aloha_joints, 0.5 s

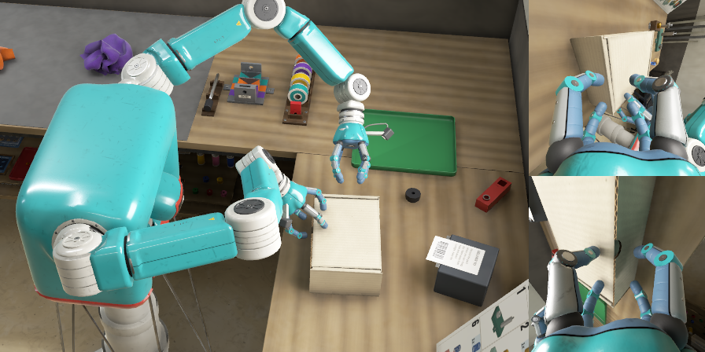R joints 102 9 -92 92 59 -77 -27, 446 98 77, 59 6 -80, -63 66 -41, 65, tips 0 -39 123, 39 0 124, 0 39 123, -38 0 123. L joints 109 56 -140 83 -155 -52 100, 526 206 119, 4 -81 -58, 66 -42 62, 50, tips 0 32 123, 32 0 123, 0 -31 123, -31 0 123. Torso joints 419. Base. Camera 487 -1188 1454, -8 72 -69, 99 11 -1
[1.905, 0.981, -2.448, 1.450, -2.697, -0.910, 1.740, 0.39, 0.000, 0.032, 0.123, 0.032, 0.000, 0.123, 0.000, -0.031, 0.123, -0.031, 0.000, 0.123, 1.783, 0.151, -1.605, 1.614, 1.031, -1.343, -0.464, 0.51, 0.000, -0.039, 0.123, 0.039, 0.000, 0.124, 0.000, 0.039, 0.123, -0.038, 0.000, 0.123, 0.419, 0.000, 0.000, 0.000]

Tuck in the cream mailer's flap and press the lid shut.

[2.037, 0.837, -2.448, 1.498, -2.705, -0.520, 1.708, 0.40, 0.000, 0.032, 0.123, 0.032, 0.000, 0.123, 0.000, -0.031, 0.123, -0.031, 0.000, 0.123, 1.819, 0.290, -1.563, 1.741, 1.052, -1.319, -0.550, 0.51, 0.000, -0.039, 0.123, 0.039, 0.000, 0.124, 0.000, 0.039, 0.123, -0.038, 0.000, 0.123, 0.419, 0.000, 0.000, 0.000]
